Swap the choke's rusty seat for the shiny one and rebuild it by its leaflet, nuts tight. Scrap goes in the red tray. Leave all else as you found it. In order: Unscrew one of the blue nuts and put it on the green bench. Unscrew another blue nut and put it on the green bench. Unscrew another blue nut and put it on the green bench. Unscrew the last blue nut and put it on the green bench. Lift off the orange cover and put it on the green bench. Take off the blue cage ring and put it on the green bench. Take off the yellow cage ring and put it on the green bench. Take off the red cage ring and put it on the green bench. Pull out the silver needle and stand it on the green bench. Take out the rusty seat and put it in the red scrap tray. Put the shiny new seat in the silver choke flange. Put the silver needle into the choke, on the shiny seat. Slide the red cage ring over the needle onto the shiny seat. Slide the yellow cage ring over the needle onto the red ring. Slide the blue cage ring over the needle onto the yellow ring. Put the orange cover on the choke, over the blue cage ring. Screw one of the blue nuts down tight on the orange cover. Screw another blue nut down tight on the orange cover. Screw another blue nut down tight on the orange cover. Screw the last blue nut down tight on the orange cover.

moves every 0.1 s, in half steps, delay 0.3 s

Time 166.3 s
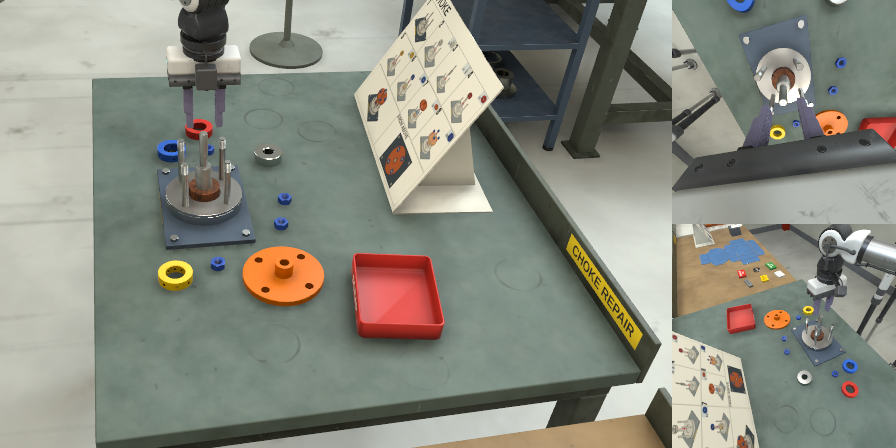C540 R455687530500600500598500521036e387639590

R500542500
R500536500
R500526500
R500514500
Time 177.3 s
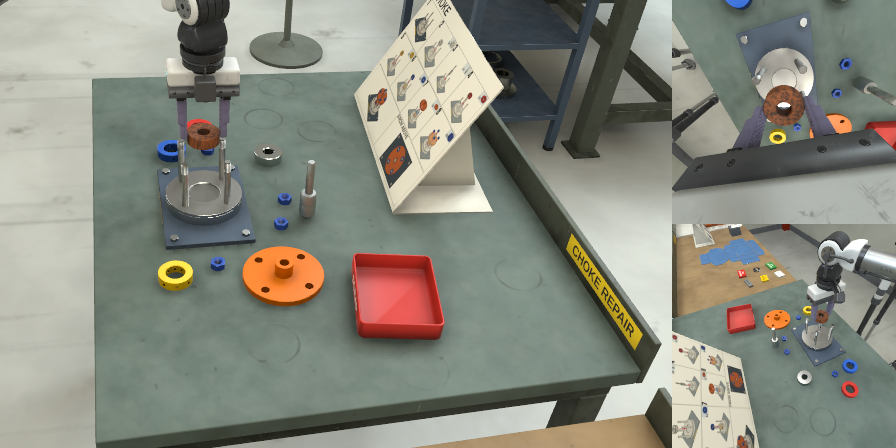C540 R455692530500600500598500521054e388641590

B539481438
B542480432
B543479431
B541480434
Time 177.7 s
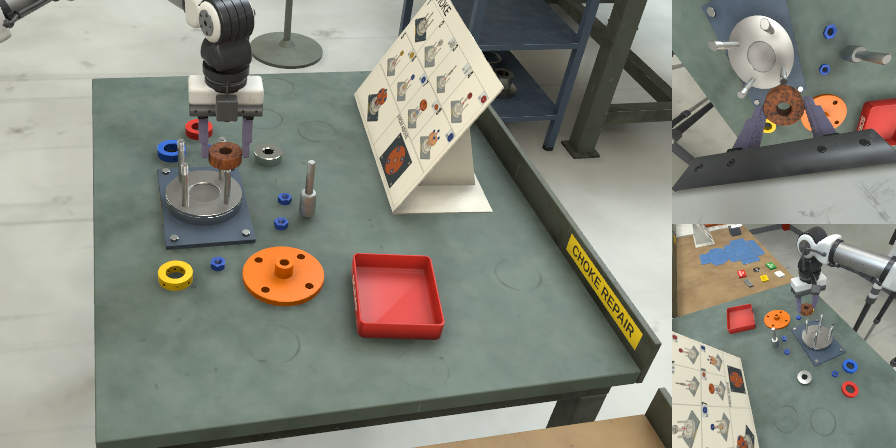C540 R471692509500600500600500509054e416641575

B537483441
B530487452
B521491466
B511495482
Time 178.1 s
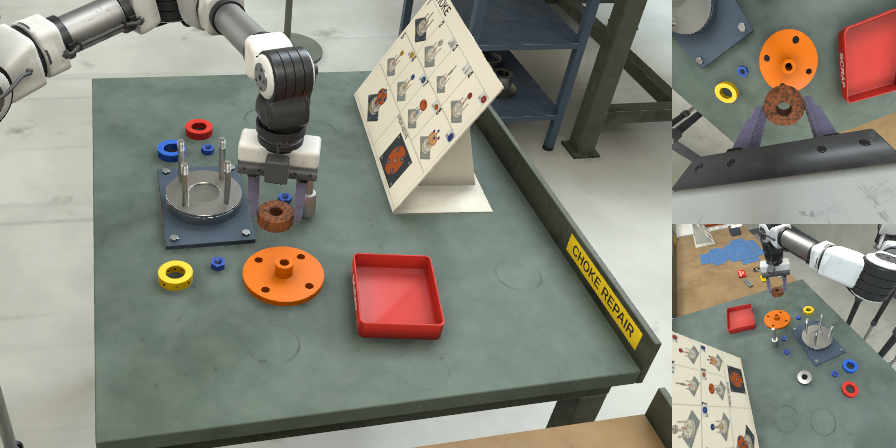C540 R489692476500600500600500491054e443641554

hold
hold
hold
hold
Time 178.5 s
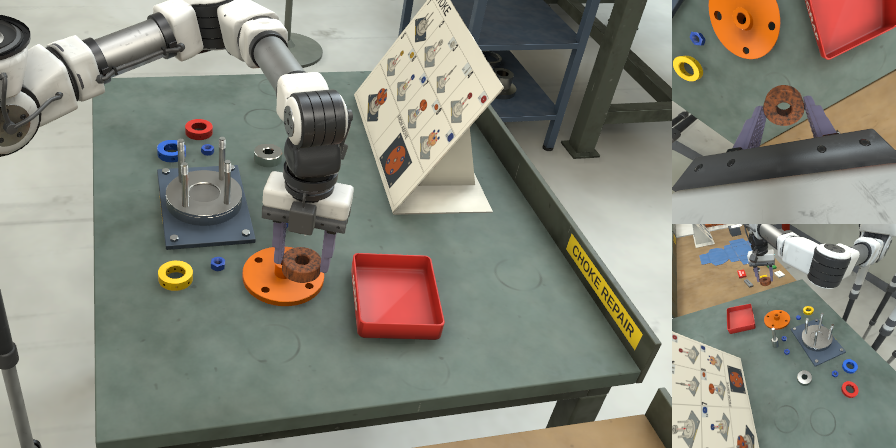C540 R498692454500600500598500481054e460641537

hold
hold
hold
R518488511500502500500
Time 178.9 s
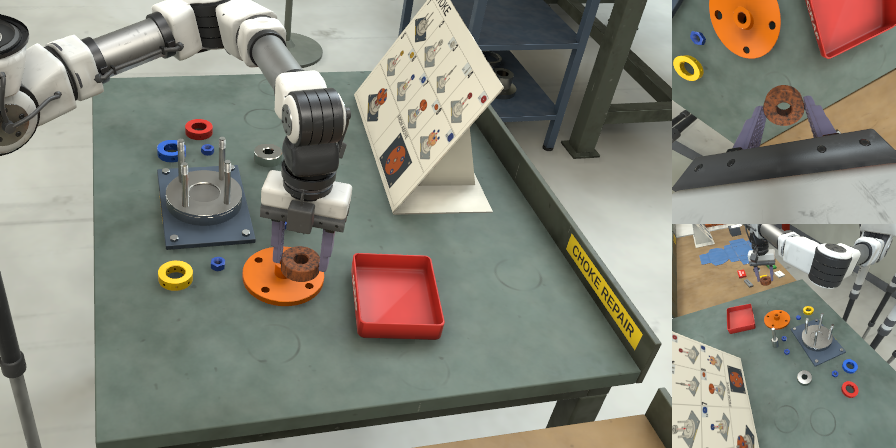C540 R497692455500600500598500481054e459641537

R540478523500504500500
R570482541500506500500
R594494552500510500500
R607510560500510500500
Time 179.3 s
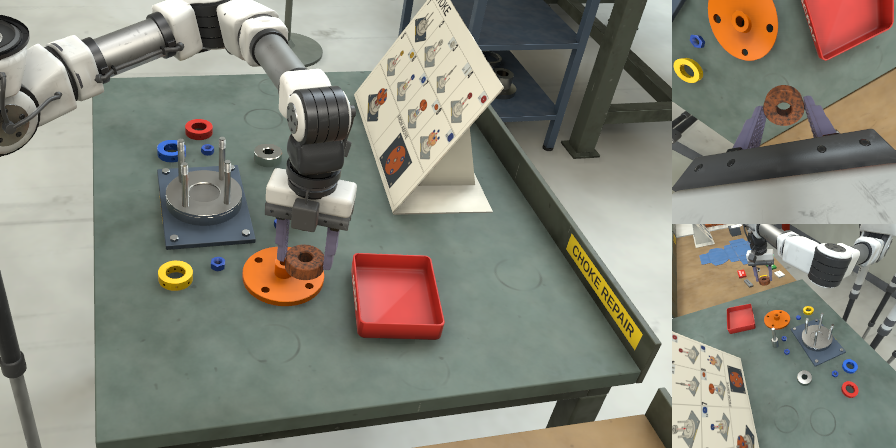C540 R500691456500600500598500480054e459641537

R607522560501510499500
R598540556501510499500
R586558549500512497500
R564570537500510497500
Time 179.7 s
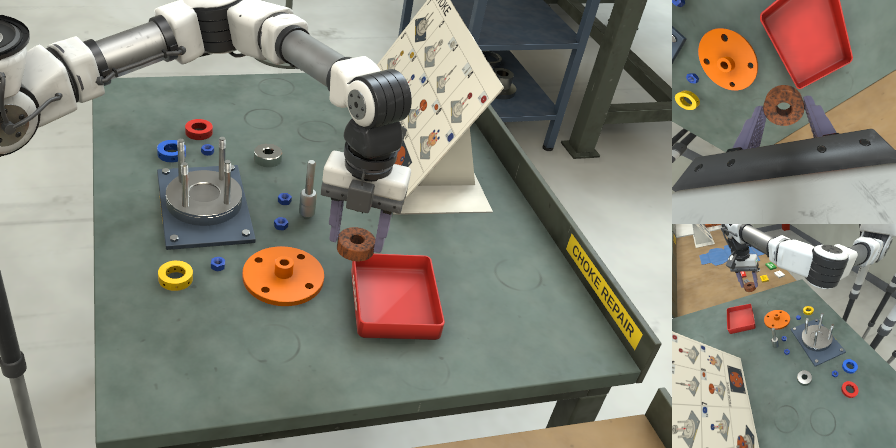C540 R519691467499600499596501474054e460642536

R540572523501506499500
R518560511501504499500
R507542502
R500520500
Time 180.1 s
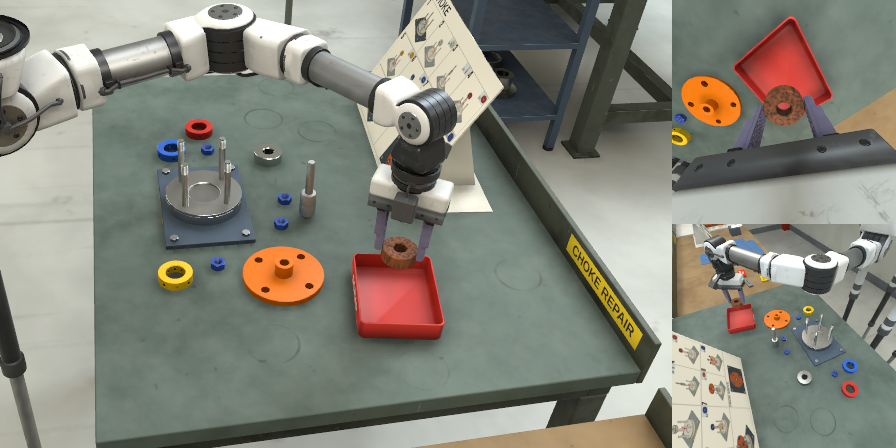C540 R535703476499600500594500467054e464648533

hold
R500498500
hold
hold
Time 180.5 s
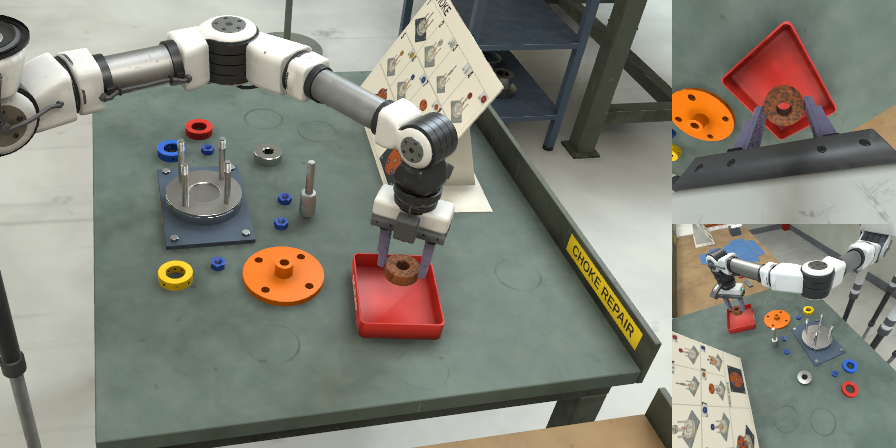C540 R537711477500600500594500465054e465653532

hold
R497520500
R497544500
R497558500
R500554500
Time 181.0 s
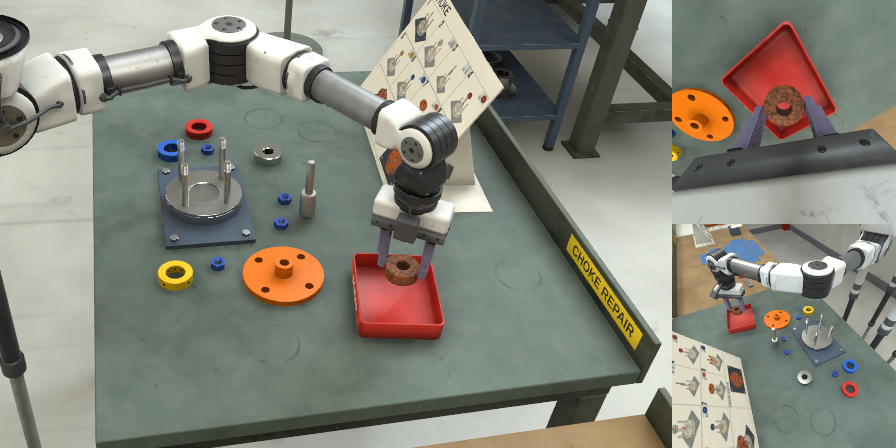C540 R537712477500600500594500465054e465654532

R499542499
R500530500500502500510
R500514500
hold
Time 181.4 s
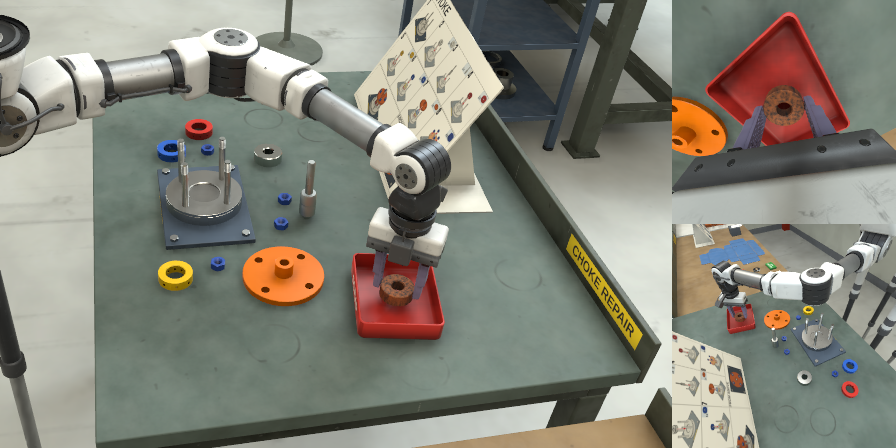C540 R537724477500600500594500466054e465659532

R500504500
hold
hold
hold
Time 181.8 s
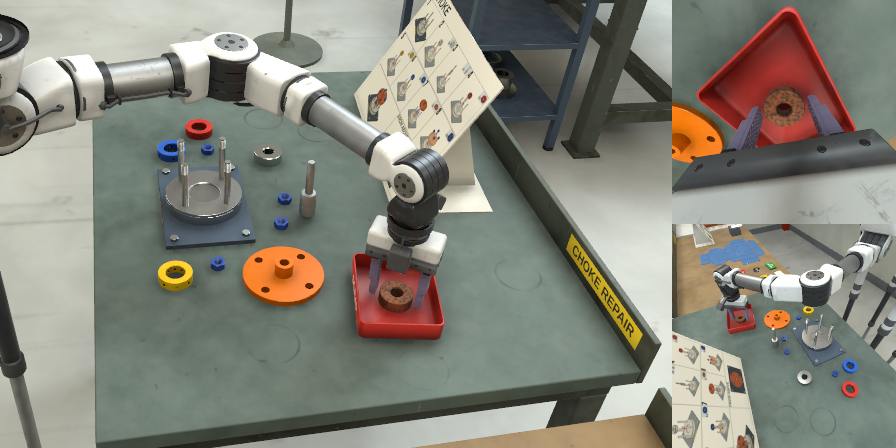C540 R537726477500600500594500465064e465660532

R500476500
R500450500
R500422500
R500404500
R500392500
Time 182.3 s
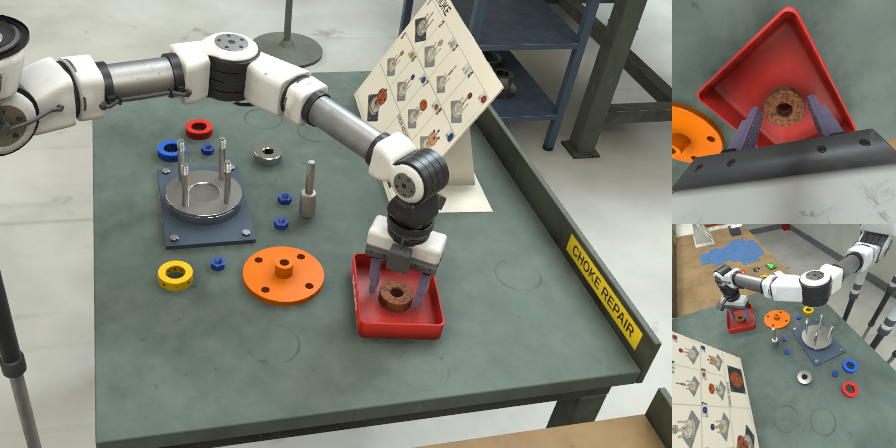C540 R537723477500600500594500465064e465658532

R501386501
R503386503
R503390503e498452489
R503404503e501460486
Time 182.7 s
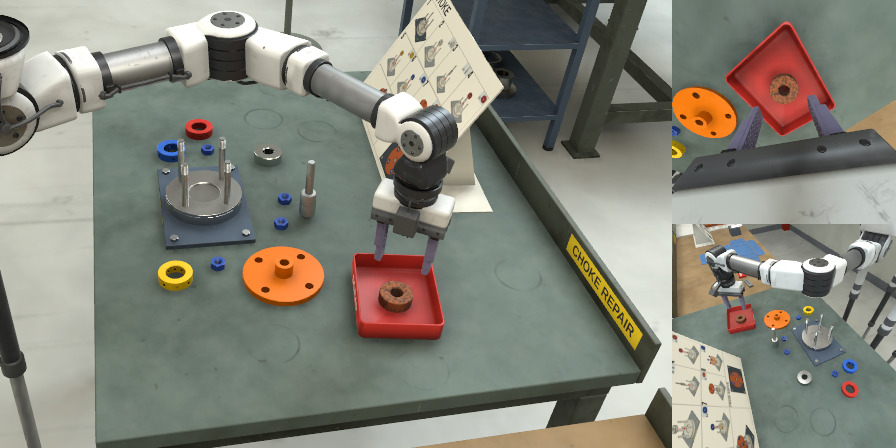C540 R537705477500600500594500465064e464650532

R504426507
R505466509
R504504507
R504514504
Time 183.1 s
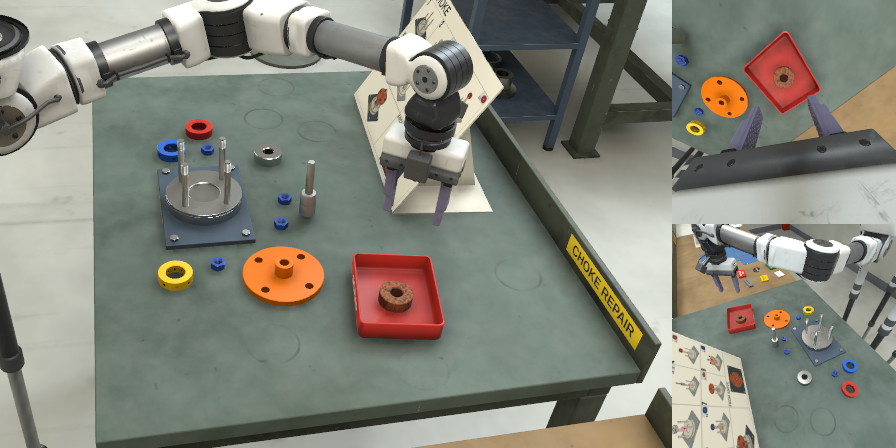C540 R537680478500600500594500465064e464637529

hold
R500500500
hold
B499500501
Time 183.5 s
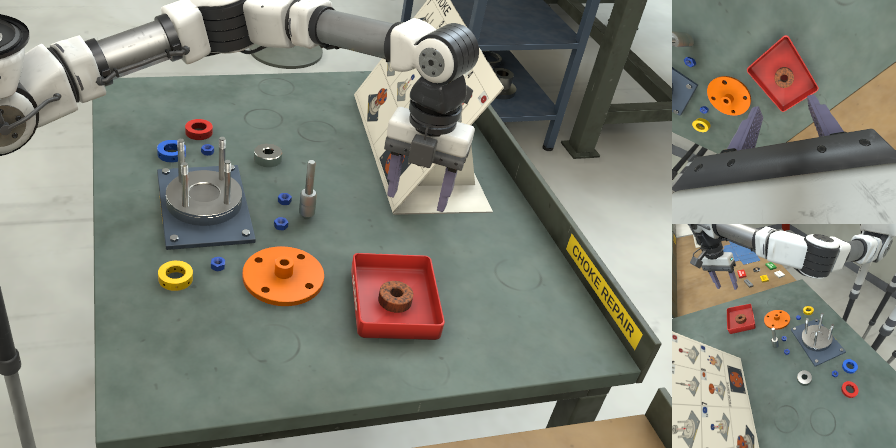C540 R538679479500600500594500465064e464638529

B494502508
R500500500 B486506522
B475509539
B466512553
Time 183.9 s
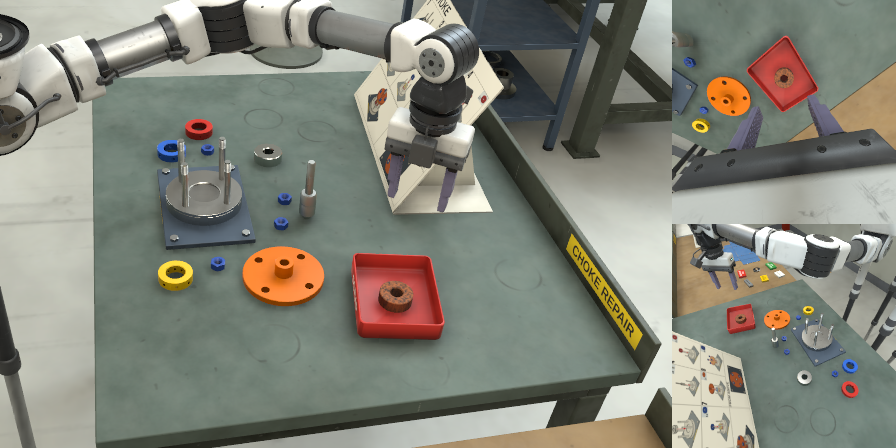C540 R538680479500600500594500465064e463638530

B459514562
B455515568
B454515569
B456514567
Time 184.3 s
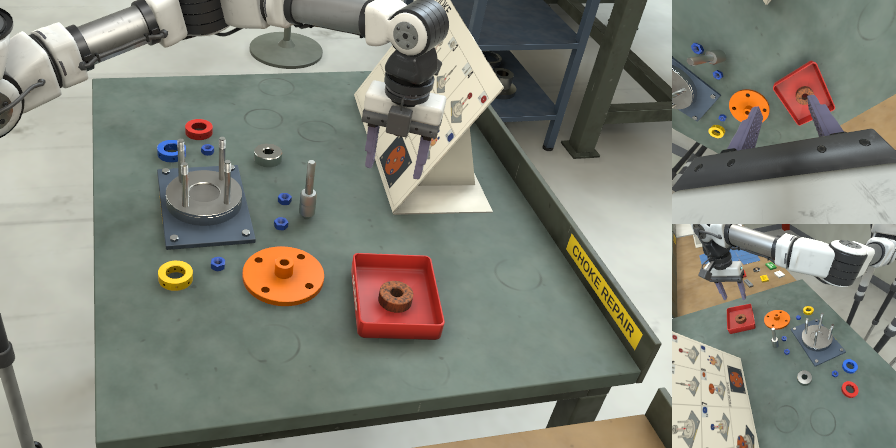C540 R525680509500600500597500477064e442638553

B461513560
B468510549
B477508535
B488504520
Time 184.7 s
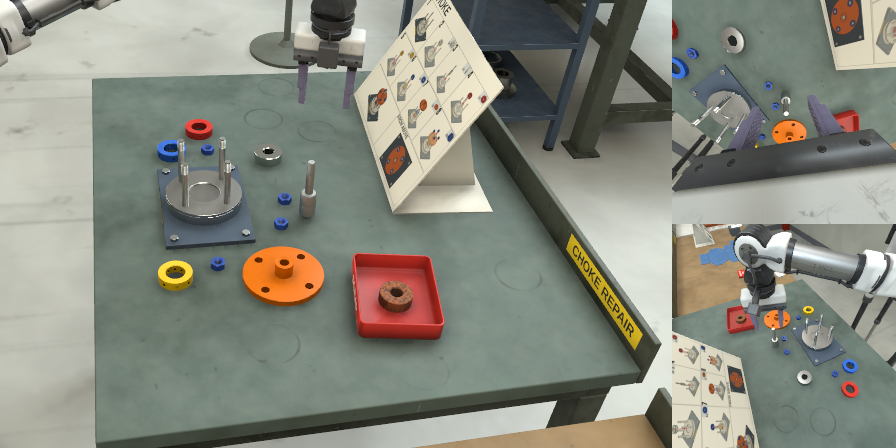C540 R500679548500600500600500494064e415638574

hold
hold
hold
hold
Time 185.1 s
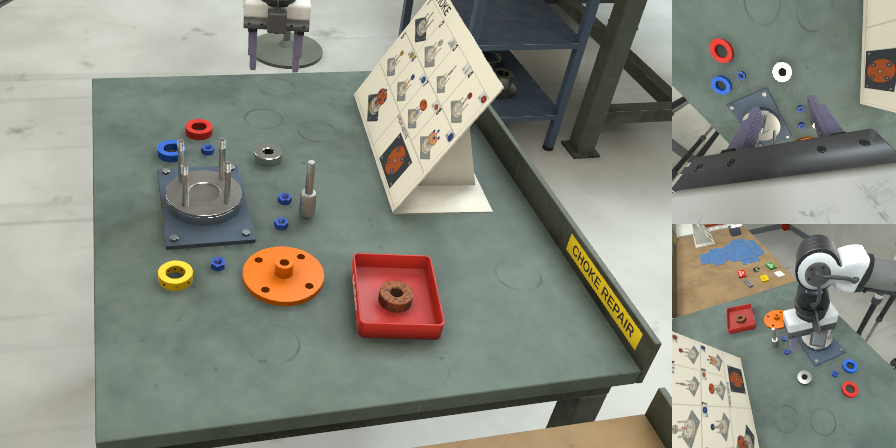C540 R481679570500600500600500505064e393638586

hold
hold
hold
hold
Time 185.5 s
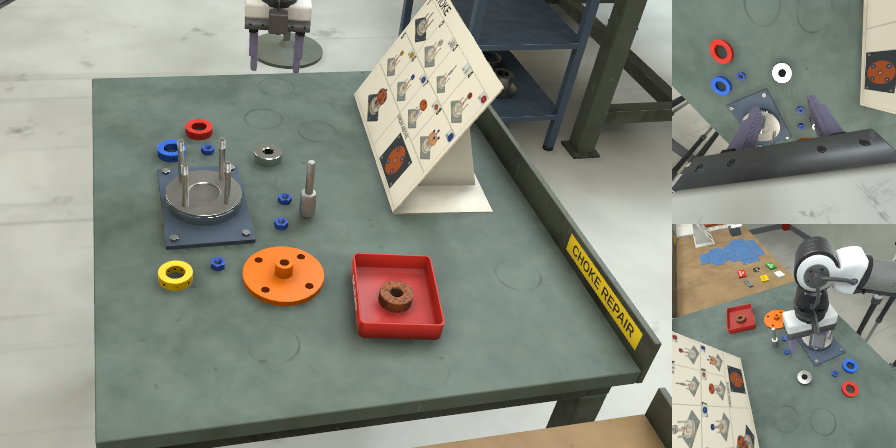C540 R482679569500600500600500505064e394638586

R499490501500528500500
R498488504500558500503
R497522506500580500500
R497566506500590500500
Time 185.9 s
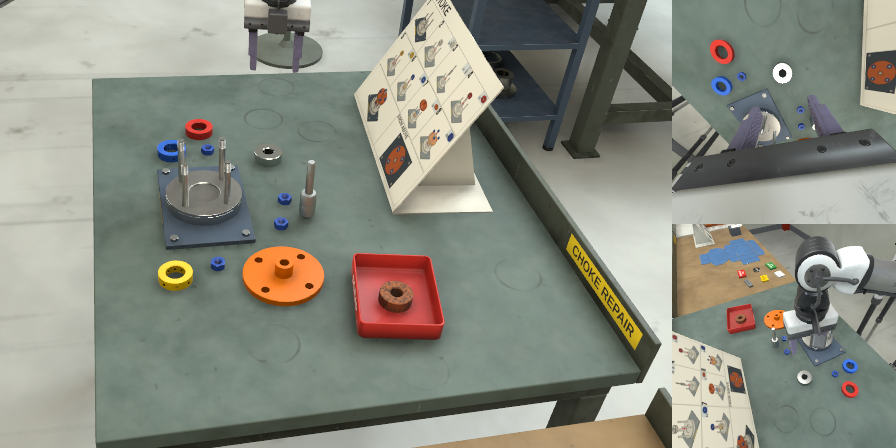C540 R482679569500600500600500505064e394638586

R498602504500588500500
R500614503500580500500
R499608501500564500500
R499590499500550500500
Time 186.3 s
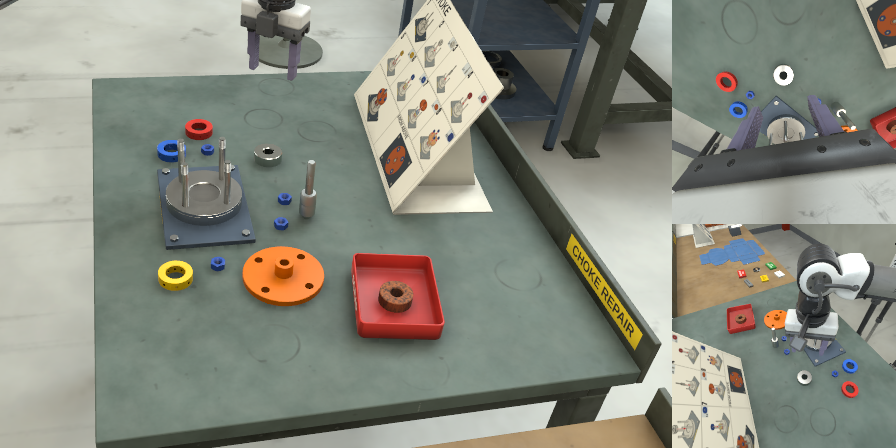C540 R481684570500600500589500454067e393641587

R499568499500536500500
R500546500500524500500
R500524500
R499508501501504499500
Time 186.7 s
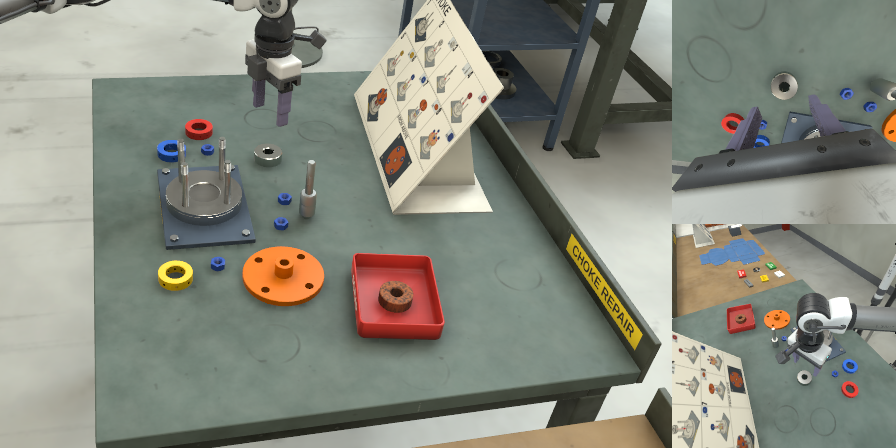C540 R481708571499600500554500416067e392654589

hold
R500498500500500500500
hold
hold
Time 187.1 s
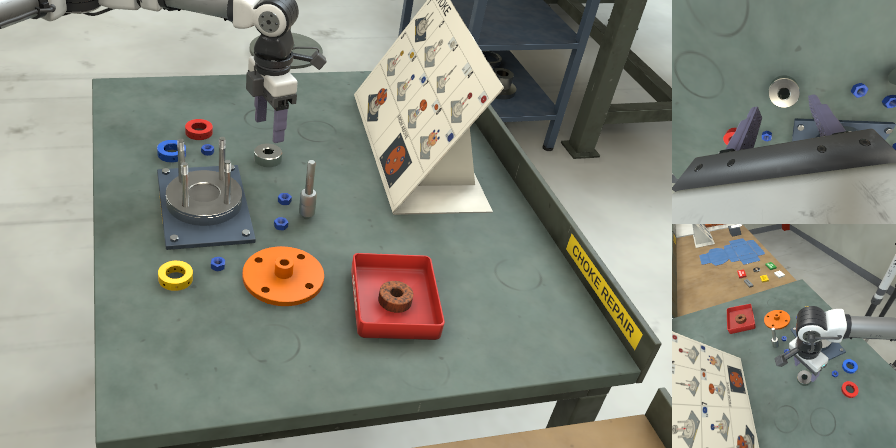C540 R481713571500600500547500412067e392656590

hold
R500520500500504500500
R501542499500510500500
R501554499
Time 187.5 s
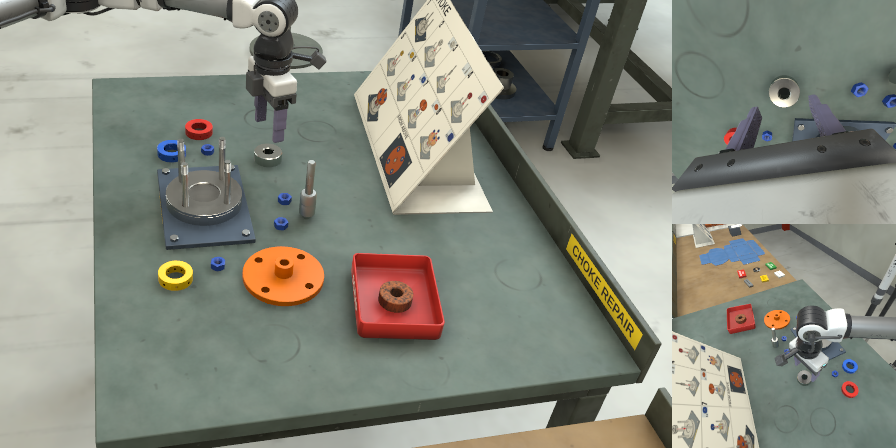C540 R481713571500600500547500412067e392656589

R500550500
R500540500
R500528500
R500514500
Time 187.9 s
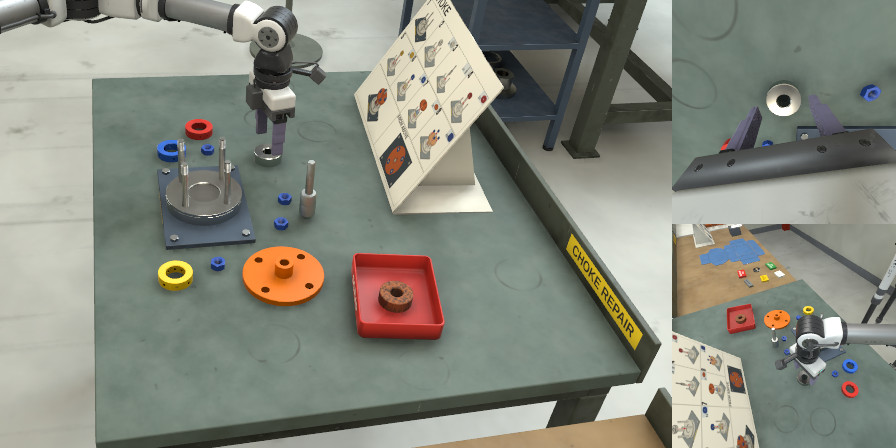C540 R481721571500600500543500410067e392659589

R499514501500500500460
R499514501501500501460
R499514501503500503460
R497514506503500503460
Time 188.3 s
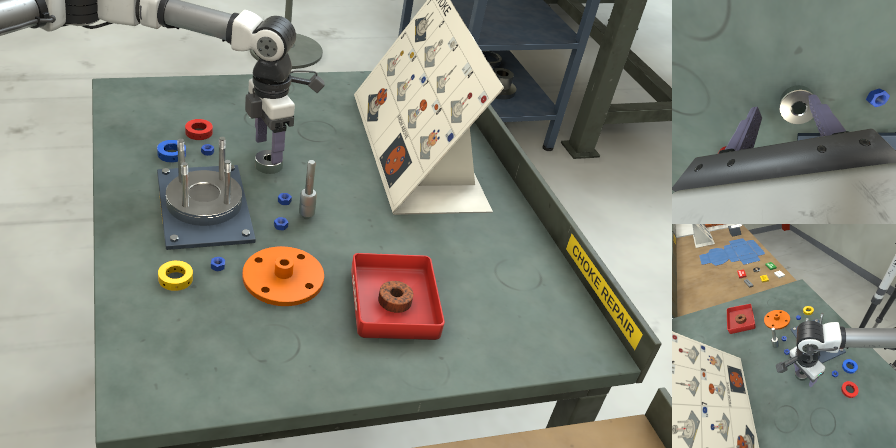C540 R481724571501600499543499410067e392662589

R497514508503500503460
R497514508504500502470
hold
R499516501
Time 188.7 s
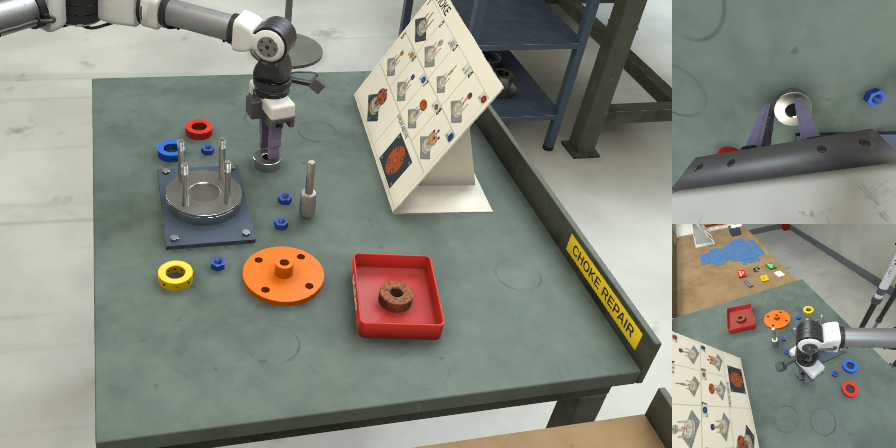C540 R481724570501600498543498410028e392662589

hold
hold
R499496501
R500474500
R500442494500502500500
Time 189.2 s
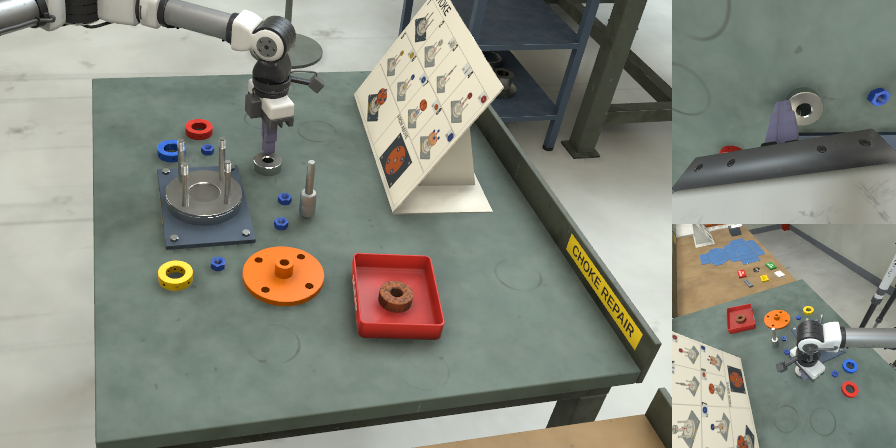C540 R481724571500600500543500410000e392662589

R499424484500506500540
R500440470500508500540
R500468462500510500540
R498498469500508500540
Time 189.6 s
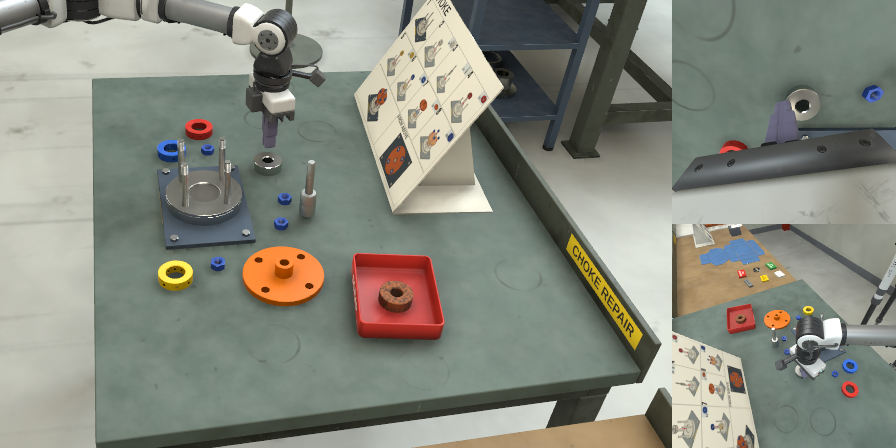C540 R481717570500600500542500409000e392656589

R498514483500504500540
R499514493499502501532
R501506499
R501502499500500500500
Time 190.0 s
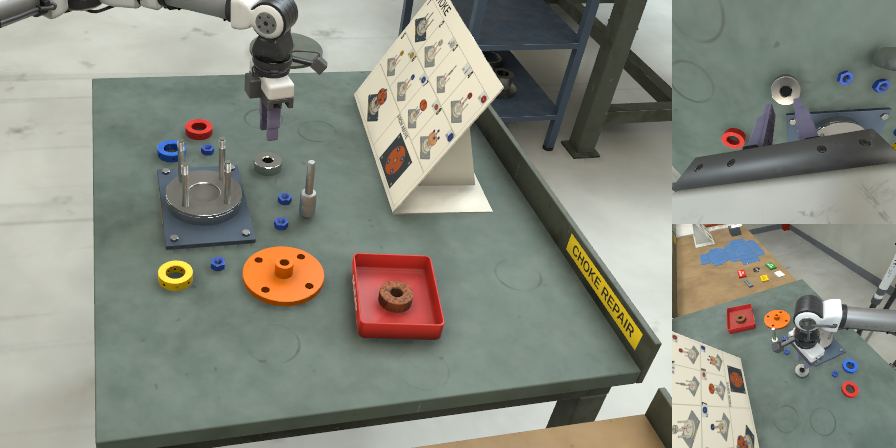C540 R481711564500600500537500407034e393654589

R500500500
R500500500
hold
hold
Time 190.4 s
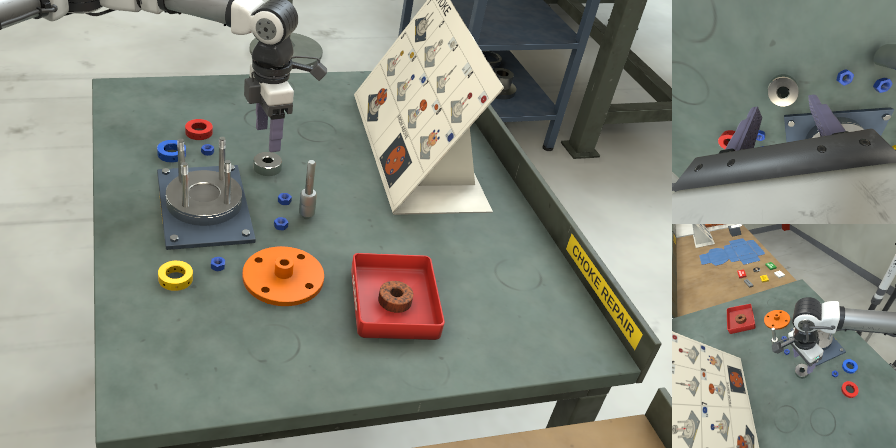C540 R481713563500600500536500407066e394655588

R501522501500498500500
R501542504
R501554504e501534499
R501550501
R500540500
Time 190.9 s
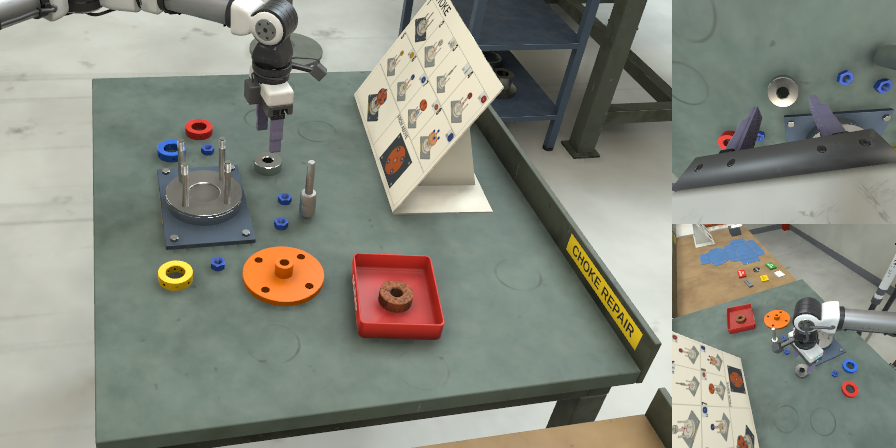C540 R481714563500600500536500407066e394656588

R500528500
R500516500
hold
hold
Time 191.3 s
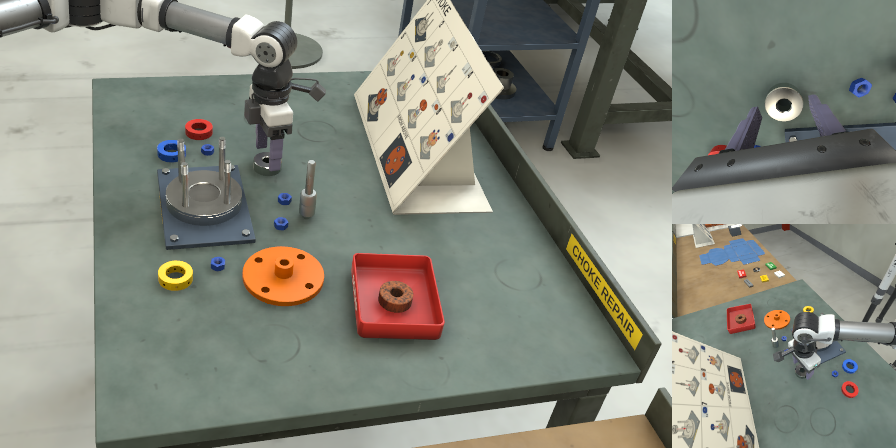C540 R481724563500600500537500407066e394662588

R500500500500500500460
R500500500500500500460
R500500500500500500460
hold
R499500501500500500460
R500500500500500500490
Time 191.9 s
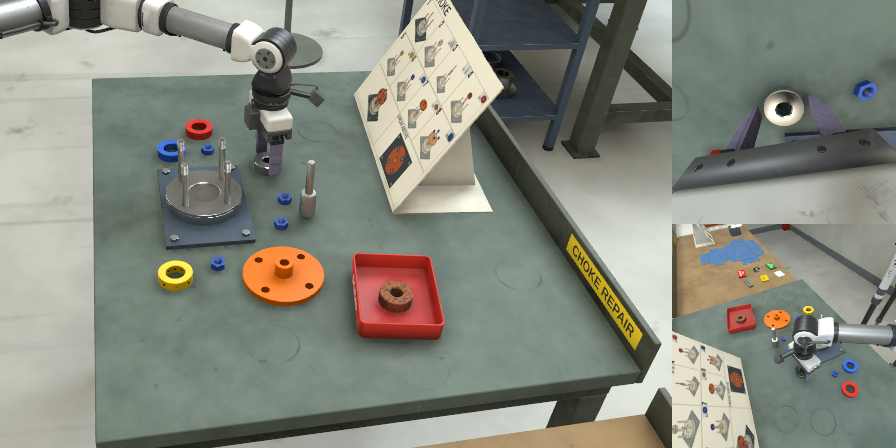C540 R481726563500600500537500407066e394663588

R500500500500500500490
R500500500500500500490
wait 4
R500478500500496500500
R500452500500490500500
R496420496500478500500
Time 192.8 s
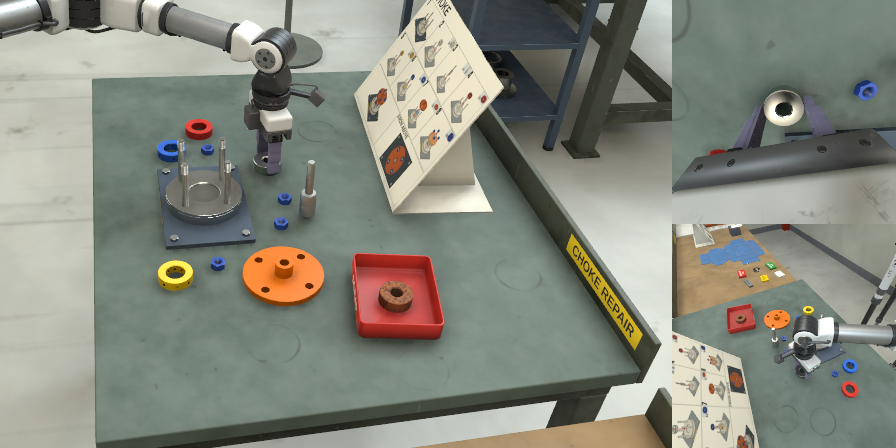C540 R481726564500600500537500407053e394663588

R491400490500466500500
R484392480500456500500
R477396469500448500500
R466406455500438500500
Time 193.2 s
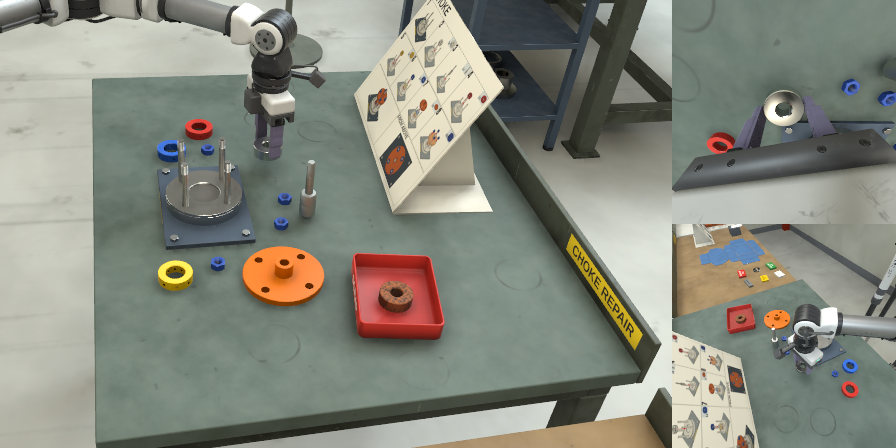C540 R480712563500600500551500414053e393656589

R454418441500430500500
R443438430500424500500
R438458421499422501500e486478505
R435478418499424501500e486482505
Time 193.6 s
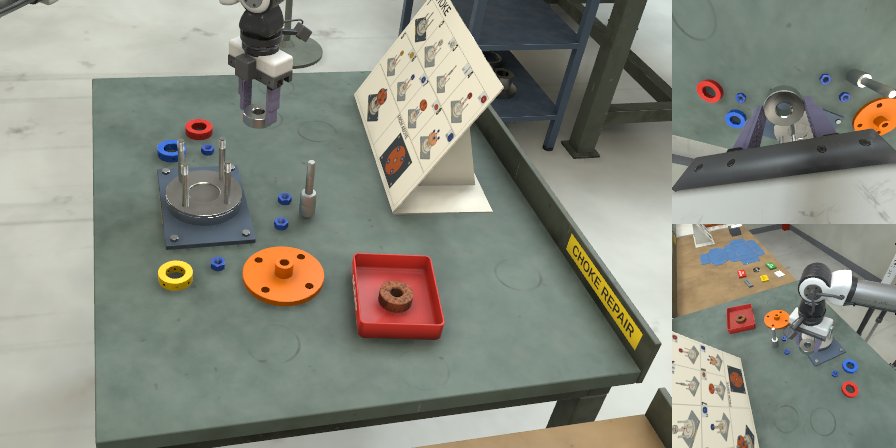C540 R473692554500600501583500444053e390645590

R438496421499430501500
R448516434499440501500
R464530452497452500500
R480534472499468499500
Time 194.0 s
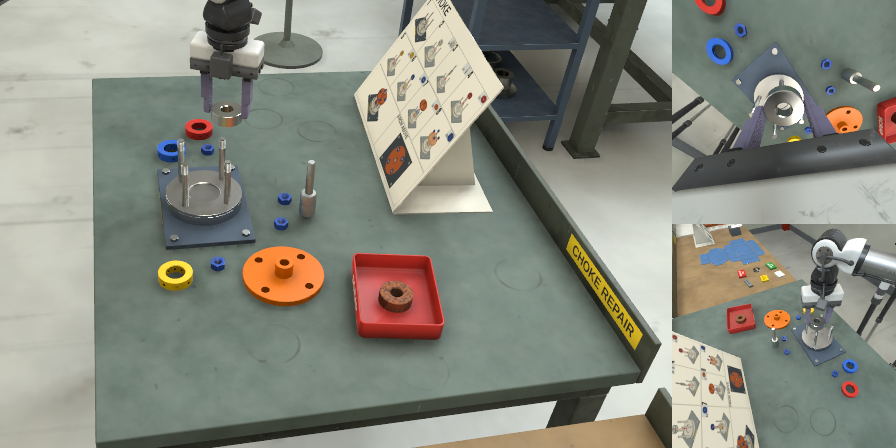C540 R460687537500600501600500495053e387640590

R492530488500482500500
R497516497
hold
hold
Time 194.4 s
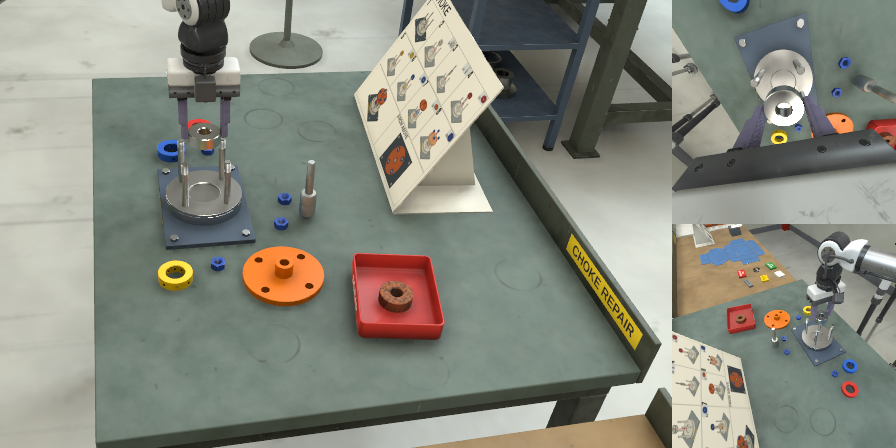C540 R455693531500600500598500520053e387640591

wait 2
R499520499
R499544499
R500560500
R500564500
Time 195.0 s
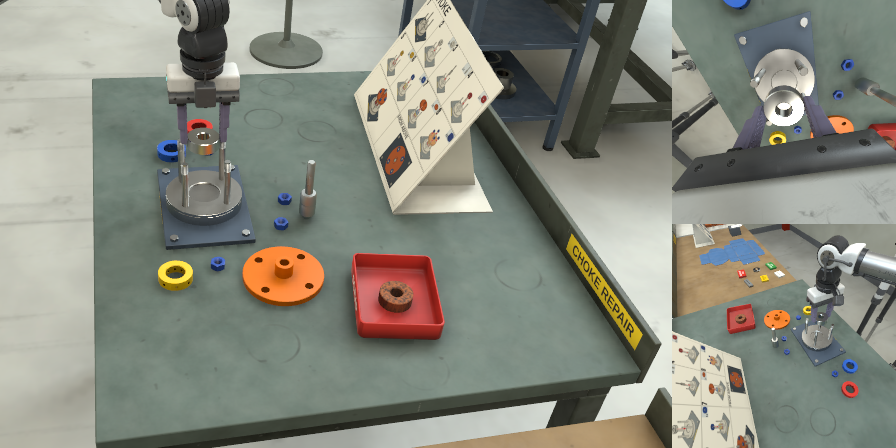C540 R455694530500600500598500521053e387641591

R499566499
R499562499
R500550500
R500534500
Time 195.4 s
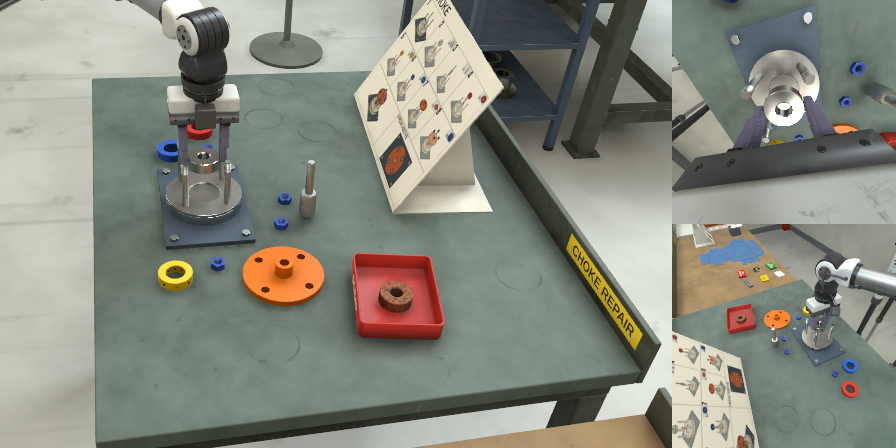C540 R455708530500600500598500521053e388648592

R500524500
R500516500
R500508500
hold
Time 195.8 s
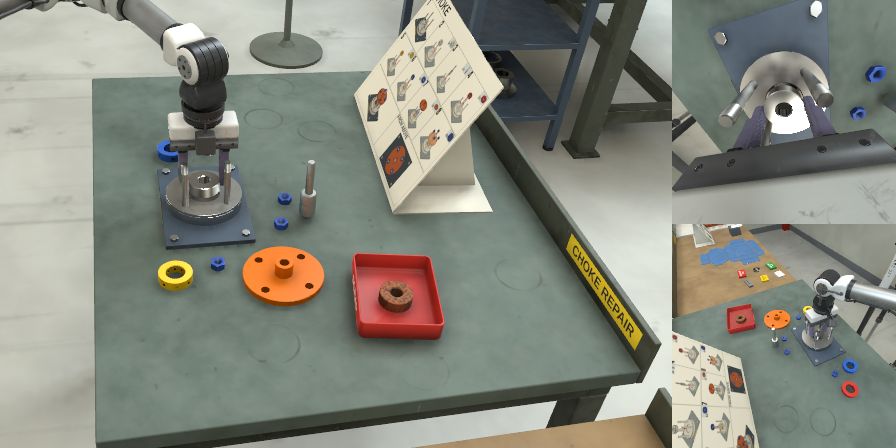C540 R455717530500600500598500521053e388652592

hold
R500502500500500500513
hold
hold
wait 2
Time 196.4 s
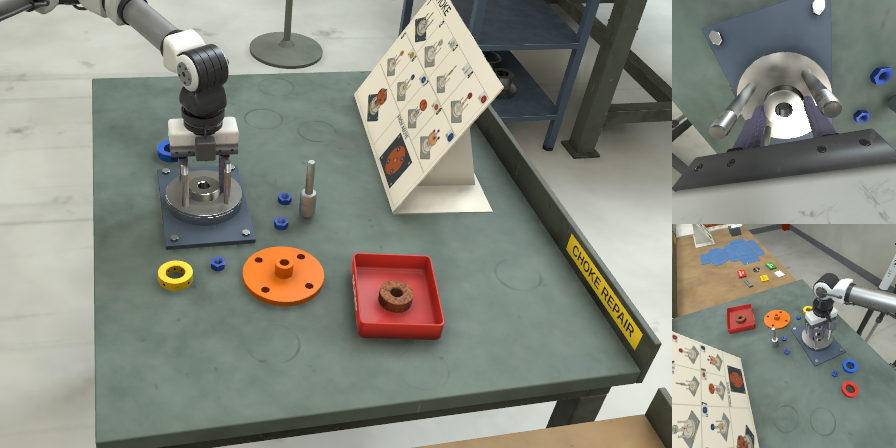C540 R455720530500600500598500521053e388653592

hold
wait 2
R500476500
R500452500
R500430500
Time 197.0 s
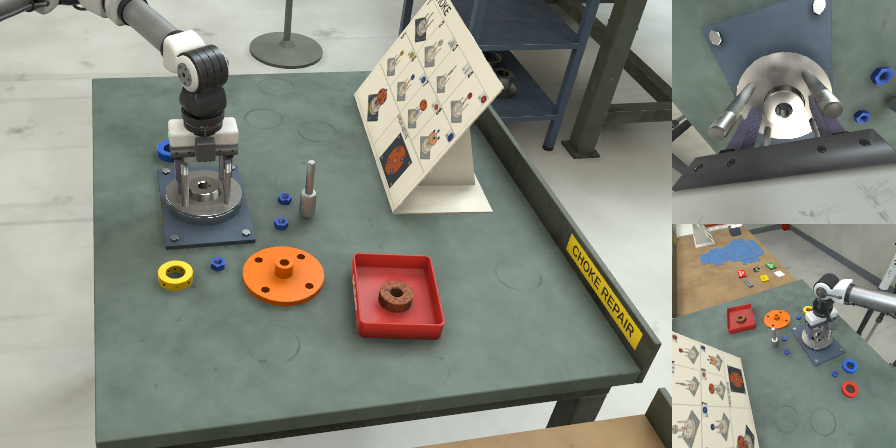C540 R455720530500600500598500521066e388653592

R500420500
R501414501e497464497
R508418500500500500469
R547440498
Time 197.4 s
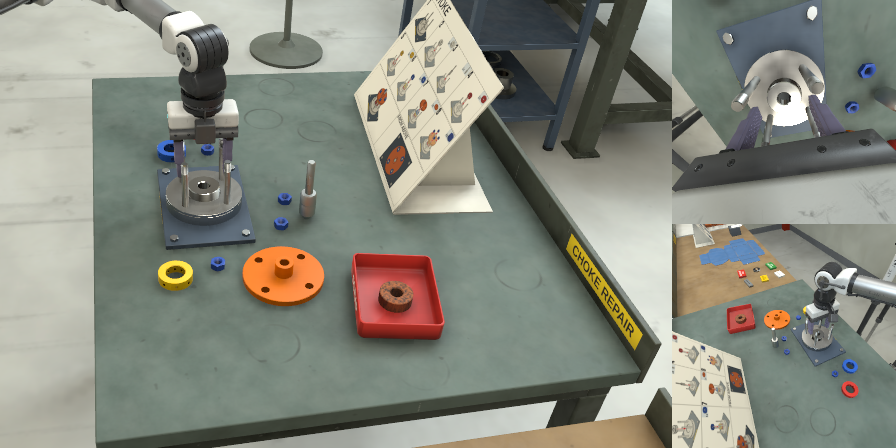C540 R455707530500600500598500521066e388646591

R586464497
R609486495
R615498495
R615502495
